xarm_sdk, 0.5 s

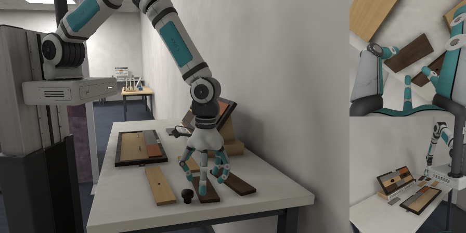R 586 -149 48, 0 0 -100, 95 31 0, 73, tips 0 -45 146, 113 -36 129, 26 36 147, -26 36 147, -112 -37 129. Base. Camera 622 -796 364, -18 96 -21, 98 18 -2
arm.set_servo_cartesian([586.4, -148.7, 47.8, 180.0, 0.1, 108.1])
arm.set_gripper_position(395)
arm.move_thumb(0.0, -44.6, 146.2)
arm.move_index(112.5, -36.5, 129.3)
arm.move_middle(26.2, 36.3, 146.7)
arm.move_ring(-26.1, 36.4, 146.7)
arm.move_little(-112.3, -36.5, 129.3)
base.move(0.0, 0.0, 0.0)

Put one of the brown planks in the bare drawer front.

arm.set_servo_cartesian([586.6, -147.0, 47.6, 179.9, 0.1, 108.1])
arm.move_thumb(0.0, -44.4, 146.2)
arm.move_index(112.6, -36.7, 129.6)
arm.move_middle(26.7, 35.8, 146.7)
arm.move_ring(-26.3, 36.3, 146.7)
arm.move_little(-112.0, -36.5, 129.8)
